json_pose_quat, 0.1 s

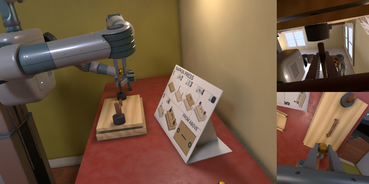R 462 141 261, -6 16 -99, -95 -31 1, 29. L 432 247 156, -17 -98 10, 98 -18 0, 16. Base. Camera 557 -965 565, -2 93 -36, 99 -3 -14
{"right": {"position": [0.462, 0.141, 0.261], "rotation": [0.048, -0.805, 0.587, 0.071], "gripper": 0.029}, "left": {"position": [0.432, 0.247, 0.156], "rotation": [0.475, 0.514, 0.432, -0.569], "gripper": 0.016}, "base": [0.000, 0.000, 0.000]}

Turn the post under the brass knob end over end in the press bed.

{"right": {"gripper": 0.000}, "left": {"position": [0.429, 0.247, 0.151], "gripper": 0.001}}
